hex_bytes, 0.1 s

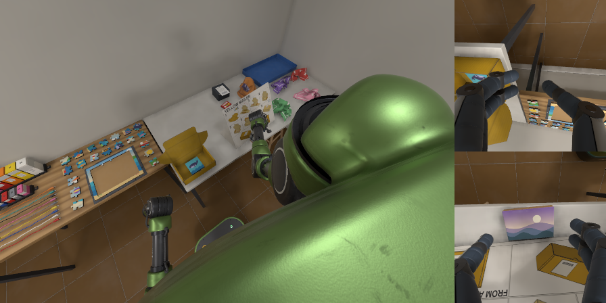R 221 881 651, 0 100 -1, -76 -1 -65, 106, tips 0 -61 146, 12 62 147, -12 62 147. L -325 806 174, -7 90 43, -88 15 -45, 32, tips 0 25 145, 12 -24 147, -12 -24 146. Base. Camera 949, 0 86 50, 100 0 0

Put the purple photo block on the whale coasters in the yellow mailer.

8068068938008008003238007A57F180082E7F380082E7F3800800800800800800BF2800800800800800800800800800800800800
